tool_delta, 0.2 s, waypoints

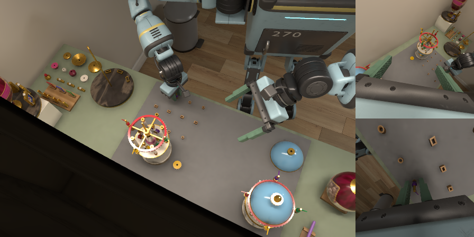R -101 1018 568, 0 100 0, -67 0 -75, 22. L 94 684 304, -75 64 -16, -20 0 98, 110. Base. Camera 1051, -9 91 41, 100 9 0

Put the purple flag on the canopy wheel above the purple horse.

R500500500500500500485 L500500500 B500500500
